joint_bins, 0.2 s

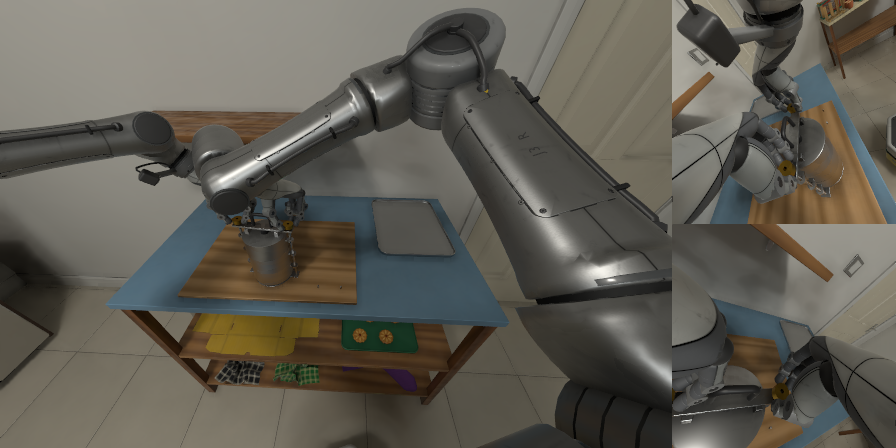R joints 115 31 -97 108 94 -98 151, 596 -6 211, 0 -1 -100, 55 -83 0, 22, tips 15 32 134, 26 70 135, 6 70 135, -11 47 60. L joints 93 60 -79 99 123 -56 -34, 646 118 211, 0 0 -100, -8 100 0, 22, tips 15 -31 134, 26 -68 135, 7 -71 136, -12 -46 60. Torso joints 641. Base. Head -14 38. Camera 141 -19 552, 76 -19 -62, -24 -97 0

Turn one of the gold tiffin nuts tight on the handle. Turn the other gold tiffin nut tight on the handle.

124 147 126 156 87 155 78 61 128 127 128 128 129 128 128 129 128 128 128 128 145 138 99 156 86 164 212 63 128 129 128 128 127 128 128 127 128 128 128 128 128 128 128 128 128 128
